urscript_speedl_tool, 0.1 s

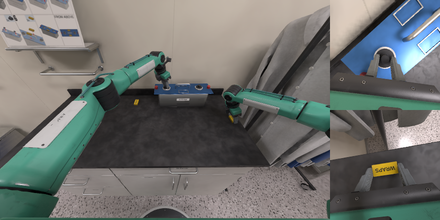R 443 517 504, 39 92 1, 1 1 -100, 59. L 7 389 703, 25 94 22, 64 1 -77, 27. Base. Head 0 41. Camera 536, 0 66 75, 100 0 0

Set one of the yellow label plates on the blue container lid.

speedl(in_tool([0.000, 0.000, 0.000, 0.00, 0.00, 0.00]), a=5) # right
rq_move(124) # right
speedl(in_tool([0.000, 0.000, 0.000, 0.00, 0.00, 0.00]), a=5) # left
rq_move(172) # left
set_base([0.000, 0.000, 0.00])
set_head([0.00, 0.00])
